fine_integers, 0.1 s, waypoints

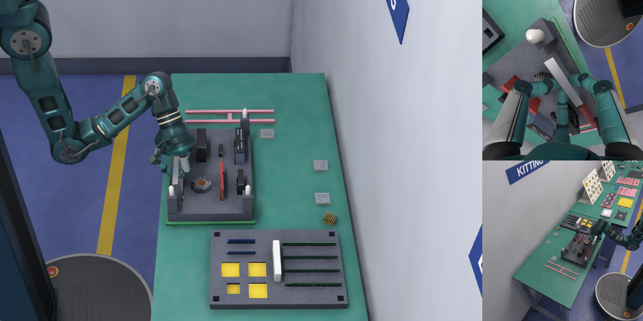R 378 -35 105, 4 -1 -100, -37 93 -2, 14, tips 0 -13 150, 18 10 153, -11 6 150. Base. Camera 341 -1237 1351, 11 69 -71, 99 -15 1
37810,-3465,10450,-5925,30467,-270,1373,0,-1294,14988,1754,1013,15306,-1064,615,14977,0,0,0

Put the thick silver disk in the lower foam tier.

38434,-3483,9760,-6109,31366,252,32,0,-917,14798,220,93,14493,-319,204,14578,-51,0,0
